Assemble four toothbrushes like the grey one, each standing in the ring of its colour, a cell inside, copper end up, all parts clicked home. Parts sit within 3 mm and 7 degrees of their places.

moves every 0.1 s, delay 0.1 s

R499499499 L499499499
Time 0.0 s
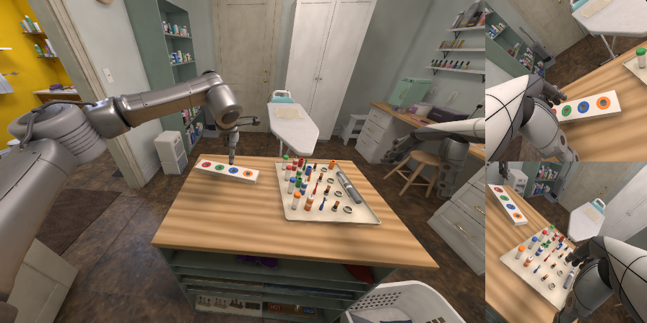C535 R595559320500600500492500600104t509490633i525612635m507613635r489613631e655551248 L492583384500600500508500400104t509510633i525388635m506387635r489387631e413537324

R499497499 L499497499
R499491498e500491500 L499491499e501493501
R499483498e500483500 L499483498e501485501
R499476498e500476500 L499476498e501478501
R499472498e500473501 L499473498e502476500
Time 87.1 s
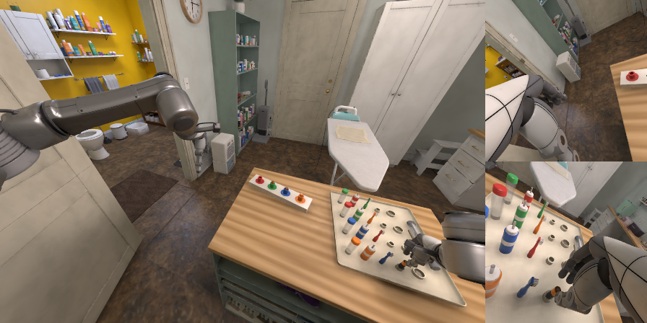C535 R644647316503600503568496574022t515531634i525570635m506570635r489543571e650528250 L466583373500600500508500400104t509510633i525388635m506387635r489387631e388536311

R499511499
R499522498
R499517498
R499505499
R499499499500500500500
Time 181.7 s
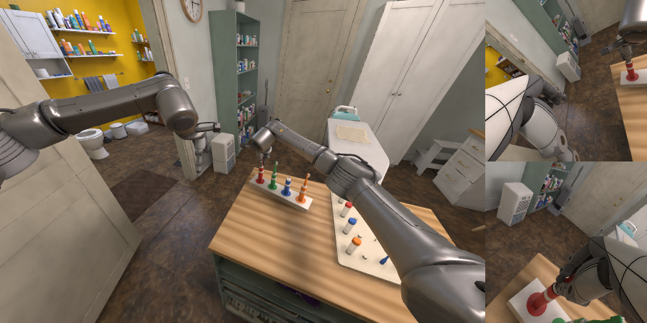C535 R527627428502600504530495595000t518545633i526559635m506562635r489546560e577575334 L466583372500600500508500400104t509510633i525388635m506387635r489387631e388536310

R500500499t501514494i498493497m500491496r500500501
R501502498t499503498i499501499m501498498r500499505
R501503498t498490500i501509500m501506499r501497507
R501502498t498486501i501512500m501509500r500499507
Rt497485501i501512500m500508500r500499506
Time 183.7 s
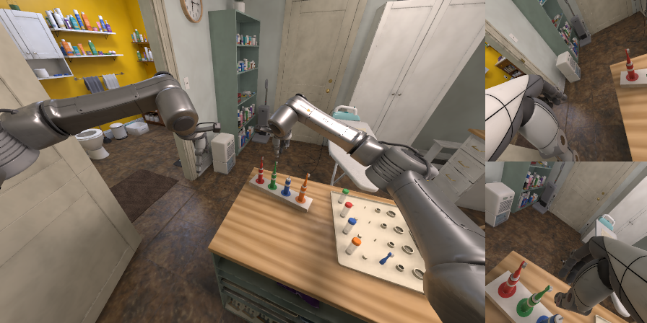C535 R547602407502600505543494590025t515530634i526572635m507572635r489543571e604565327 L466583372500600500508500400104t509510633i525388635m506387635r489387631e388536310

R536514461499506500500
R536514461499506499500e534509476
R537513461498506500500
R537514462498506500500
R536514462499506500500
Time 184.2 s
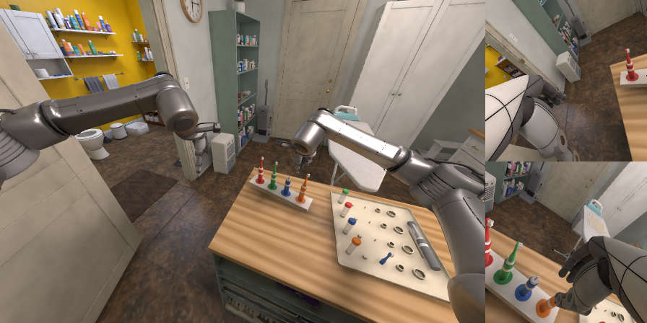C535 R565609389502600505551495586025t515530634i526572635m507572635r489543571e620568315 L466583372500600500508500400104t509510633i525388635m506387635r489387631e388536310

R536514461499507500500
R536513461499507500500
R536513461499506499500
R536513461499506499500
R536514461499506500500
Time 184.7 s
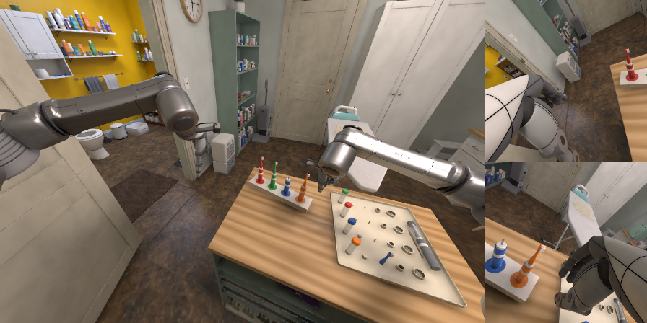C535 R586617367503600505561494579025t515530634i526572635m507572635r489543571e640564293 L466583372500600500508500400104t509510633i525388635m506387635r489387631e388536311

R537514461499506500500
R536513462499506500500
R535512462499506500500
R535512462499506500500
R535512462499506500500
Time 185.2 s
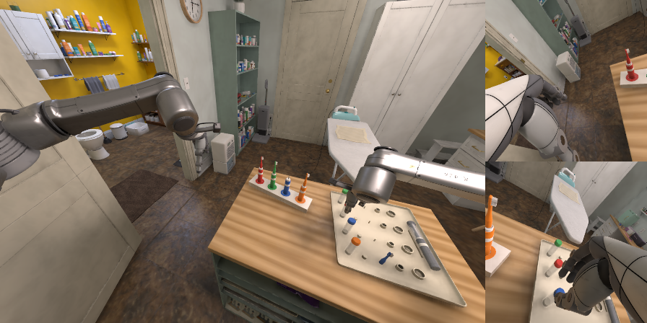C535 R605624347503600504570495572025t515530634i526572635m507572635r489543571e650553272 L466583372500600500508500400104t509510633i525388635m506387635r489387631e388536311

R535512462499506500500
R535512462500506500500
R535513462500506500500
R533515465500506499500
R529519469499506499500
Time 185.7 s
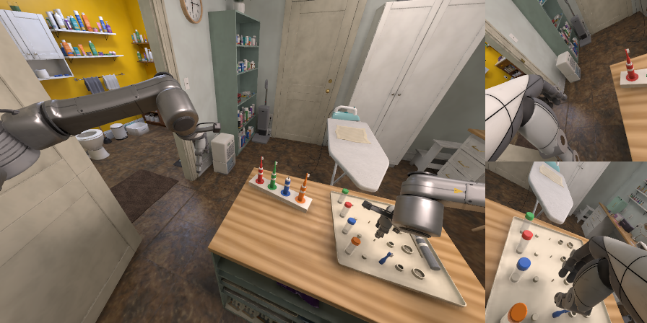C535 R623631330503600504576495564025t515530634i526572635m507572635r489543571e652538258 L466583372500600500508500400104t509510633i525388635m506387635r489387631e388536311

R521522477499505500500
R512522486500505500500
R505517493
R501507497
hold
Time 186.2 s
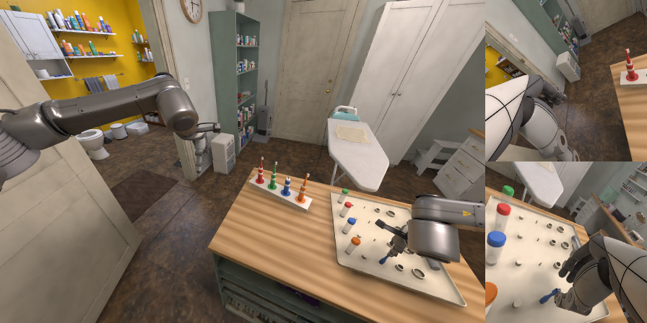C535 R631642321504600503581495558025t515530634i526572635m507572635r489543571e652536254 L466583373500600500508500400104t509510633i525388635m506387635r489387631e388536311

hold
R499498499500501500500
hold
hold
R499511499
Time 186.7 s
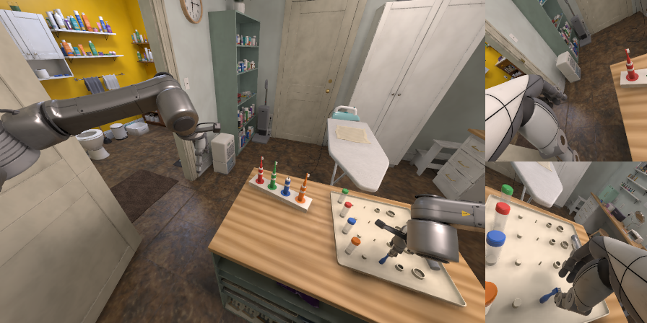C535 R631642321504600503582495558025t515530634i526572635m507572635r489543571e652537254 L466583373500600500508500400104t509510633i525388635m506387635r489387631e388536311

R499523500
R500531500
R500534499
R499529499
R498521498
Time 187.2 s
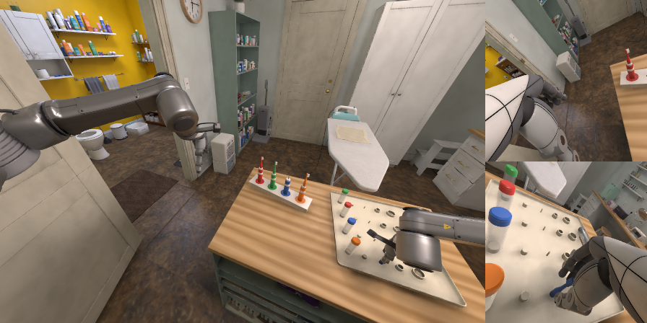C535 R631656321503600502582496558025t515530634i526572635m507572635r489543571e654548257 L466583373500600500508500400104t509510633i525388635m506387635r489387631e388536311

R498511498
hold
hold
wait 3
R499498500
hold
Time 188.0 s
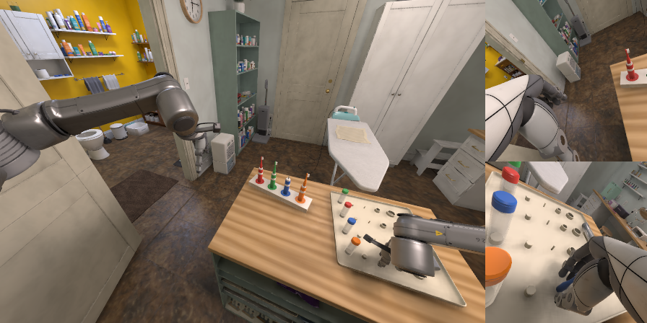C535 R631660321504600503582495558025t515530634i526572635m507572635r489543571e654554258 L466583372500600500508500400104t509510633i525388635m506387635r489387631e388536311

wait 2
Rt500503500i500498500m500497500
R499499498t501504500i500497500m500496500
Rm500495500
Rt501504500i500497500m500495500
Rt501503500i500497500m500495500
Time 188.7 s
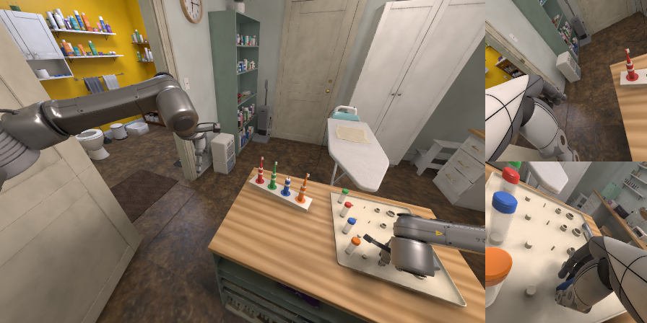C535 R631660321504600503582495558017t516534634i526569635m507566635r489543571e654554258 L466583372500600500508500400104t509510633i525388635m506387635r489387631e388536311

Rt501503500i500497500m500495500
Rt501503500i500497500m500495500
Rt501503500i500497500m500495500
Rt501504500i500497500m500495500
Rt500499500i500496501m500501500
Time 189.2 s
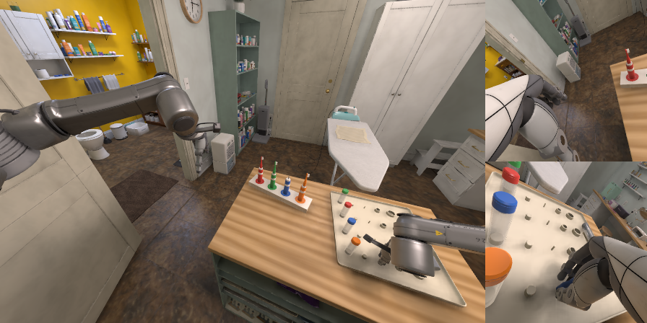C535 R631660321504600503582495558009t516537634i526564635m507561636r489543571e654554258 L466583372500600500508500400104t509510633i525388635m506387635r489387631e388536311

Rm500501499
Ri500495500
Ri500493500
Rt500503499i499498499m500498499
Rt501508498i499497498m500496499r500500498
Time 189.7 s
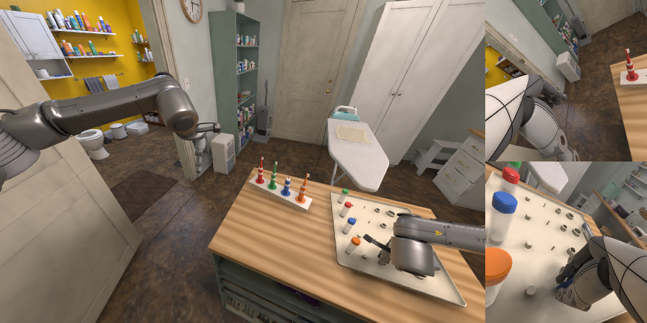C535 R631660321504600503582495558007t516536634i526558636m507562635r489543571e654554258 L466583372500600500508500400104t509510633i525388635m506387635r489387631e388536311

Rt501509498i499498498m500495499r500500497
Rt501509498i499497499m500496499r500500497
Rt500509498i499496499m500495498r500500497
Rt500508497i499495498r500500497
Rt500508498r500500497
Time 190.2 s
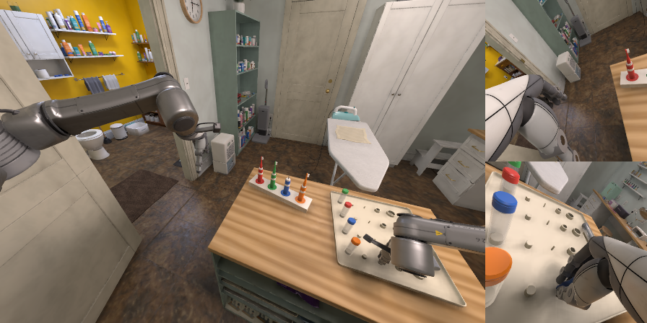C535 R631660321504600503582495558004t517539634i525558635m507561635r489543567e654554258 L466583372500600500508500400104t509510633i525388635m506387635r489387631e388536311

Rt500508497i499496498r500501497
Rt500508498r500501497
R499494499t500508498i499497499r500501497
R499485499t500508498r500501497
R496476503t500508497
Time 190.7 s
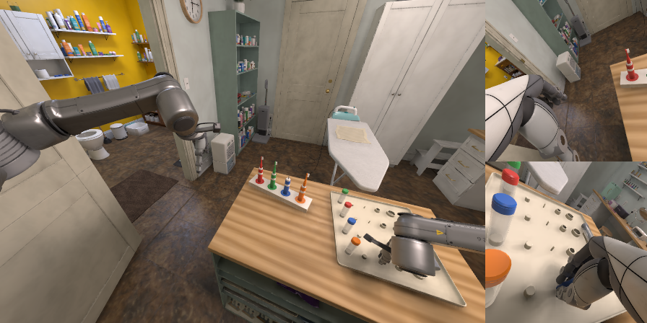C535 R631659321504600503582495558004t517539634i525558635m507560635r489545563e654553258 L466583372500600500508500400104t509510633i525388635m506387635r489387631e388536311

R490469510t500508497m499495497r500501498
R482468519500498500500t500508497r500502499
R474471528500496500500t500509497
R470474533500495500500t500510497i499495498m500494497
R469475534500495500500t499508498i499496499m500495498
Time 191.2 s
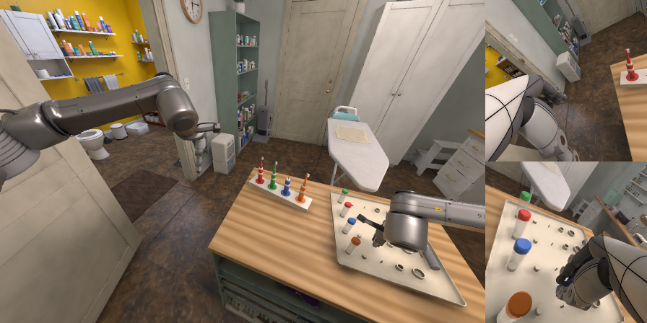C535 R622644331504600503579495561003t517539634i525558635m506560635r489547560e653549260 L466583373500600500508500400104t509510633i525388635m506387635r489387631e388536311

R469475534500495500500t499509498
R468475534500494500500t499509498
R468476534500494500500t499509497
R468476534500494500500t499508497
R469476534501494500500t499508497
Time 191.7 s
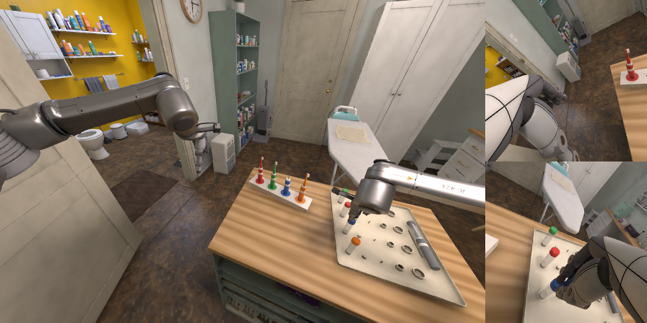C535 R606631350504600503573496568003t517540634i525558636m507560635r489547560e650559274 L466583372500600500508500400104t509510633i525388635m506387635r489387631e388536311

R469475534501494500500t499508497
R469475534501495500500t499508498
R468475534501495500500t499508498i500497499
R468476534500494500500t499508498
R469476534500494500500t499508498
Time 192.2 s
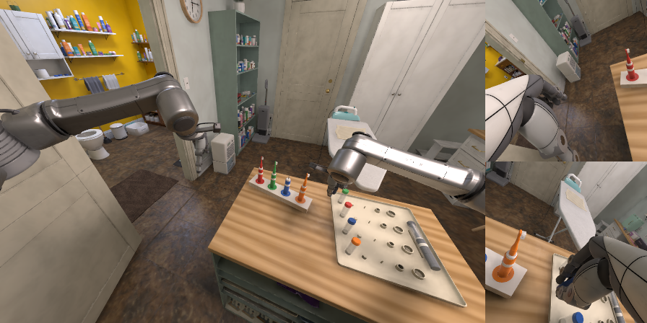C535 R589618369503600503565495576003t517539634i526558635m507560635r489547560e641565292 L466583372500600500508500400104t509510633i525388635m506387635r489387631e388536311

R469476534501494500500t498508498
R468477534501494500500t498509497
R467480535501495500500t499510496i499496498m500494497
R466485536501495500500t499512496
R467495536501494500500t499512496m499493497
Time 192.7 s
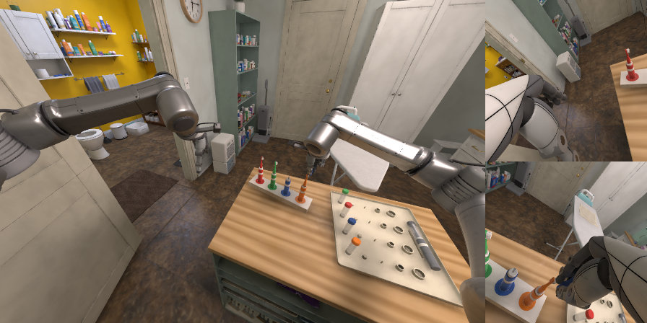C535 R573607389503600503557496582003t517540634i526558635m507560635r489547560e627565310 L466583372500600500508500400104t509510633i525388635m506387635r489387631e388536311

R468507535502494500500t499512496e467512525
R474521528502495500500t498511496e472519518
R484531518501495500500t498511496
R492532509501495500500t498511496m500493496
R497526502502496501500t498510496
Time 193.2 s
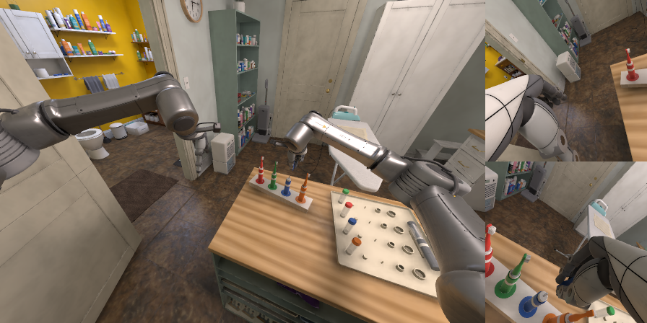C535 R560616404503600503549496587002t517541633i526558635m506560635r489547560e612570321 L466583372500600500508500400104t509510633i525388635m506387635r489387631e389536310

R500517499502497501500t498510496
R501507498t497508497i499497499m500494497
R500502498500500500500t497506498i499498499m500495498
R500499499t497506498
Rt497507498
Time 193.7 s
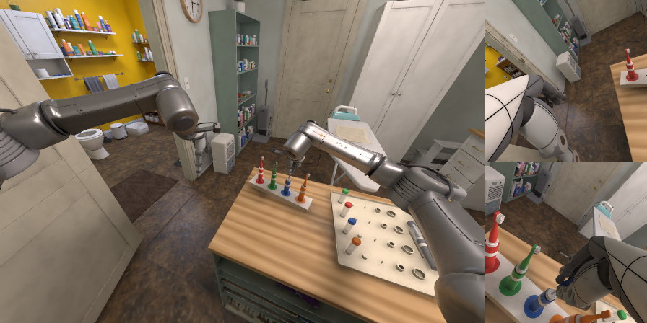C535 R559622404502600504546495589003t517540633i526558635m506560634r489547560e612574320 L466583372500600500508500400104t509510633i525388635m506387635r489387631e388536310

R500500498t497507498
R499502498t497507498
R499503498t497507498
R499504498t497507498
R499506498t497507498
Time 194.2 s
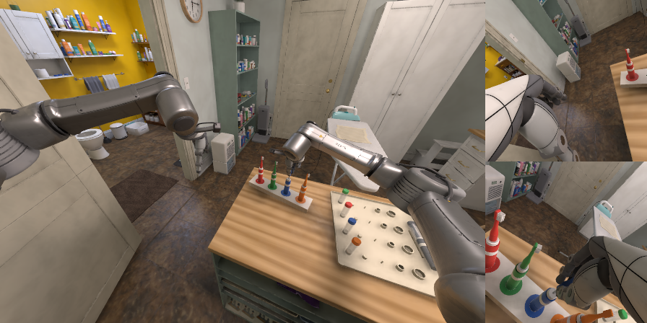C535 R559624404502600504546495589003t517540634i526558635m506560635r489547560e612574320 L466583372500600500508500400104t509510633i525388635m506387635r489387631e388536310

R499507499t497508498
R500505499t496508498
Rt496508498
Rt496507497
R499500499t496509496m500494497
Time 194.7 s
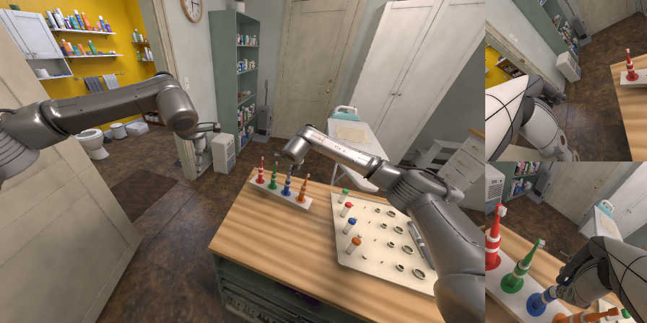C535 R559626404502600504546495589003t517540634i526558635m506560635r489547560e612576320 L466583372500600500508500400104t509510633i525388635m506387635r489387631e388536310

Rt496507497
R499503499t496510497i499497499m500493497
R500508498t496511497i499496499
R500512498t497513496i499495499m500492497
R500512498t497515494i498494498m500491495
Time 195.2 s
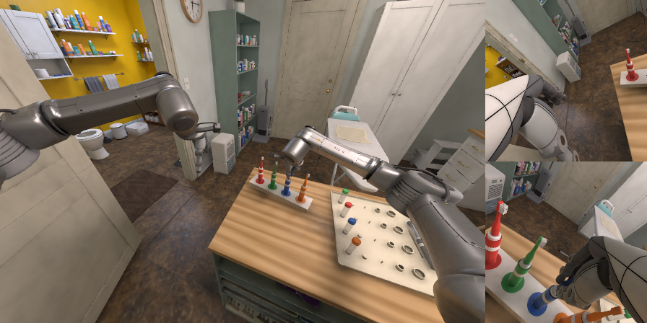C535 R559628404502600504546495589002t517540634i526558635m506560634r489547560e612576320 L466583372500600500508500400104t509510633i525388635m506387635r489387631e388536311

R500510498t497517494i498494498m500490495
R500510499t497517493
R500510499t497517494
Rt497517494
R500504498t496517494
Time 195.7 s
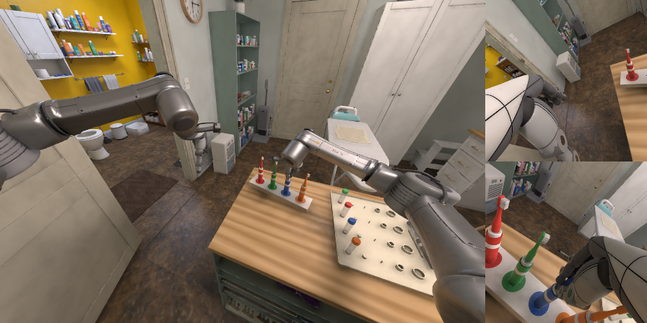C535 R559630405503600505546495589002t517541633i526558635m507560634r489547560e611578320 L466583372500600500508500400104t509510633i525388635m506387635r489387631e389536311

R501499498t496517494
R500495499t496517494
R500491499t496516494i498493497
R500490498t496513495i499495498m499490495
Rt495510496i499496498m499492496
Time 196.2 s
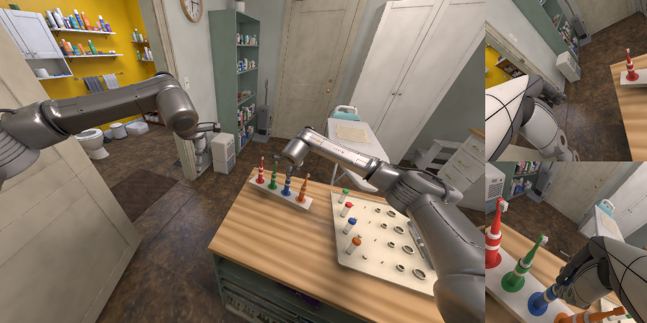C535 R559628404502600504546495589002t517541633i526558635m507560635r489547560e612576319 L466583372500600500508500400104t509510633i525388635m506387635r489387631e388536310

Rt495510496
Rt495511496i499497499
Rt495511496
R499500499t497506498i499498499m500496498
R499502499t500499500i500499500m500499500
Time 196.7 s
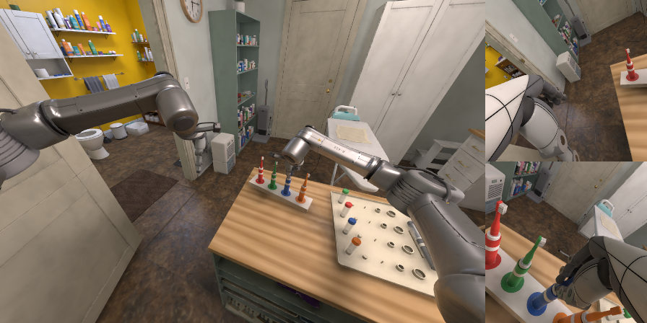C535 R559627404502600504546495589003t517540633i526558635m507560634r489547560e612576319 L466583372500600500508500400104t509510633i525388635m506387635r489387631e388536310

R499503498i500501500m500501500
R500502498
Rt500500499i500501500m500501500
R500499499t500499500i500501500m500501500
Rt499495500i500506500m500506500
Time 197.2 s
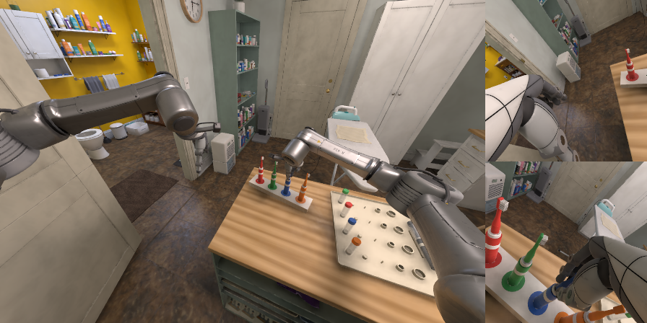C535 R559629404502600504546495589006t517538633i526559635m507562635r489547560e612576319 L466583372500600500508500400104t509510633i525388635m506387635r489387631e388536310

R499497499t498490501i500513500m500511500r500498505
R499490499t498488500i500515500m500512500r500499505e498501501
R500479498t498490500i500512500m500510500r500499506
R500468498t499495500r500499506
R500456499
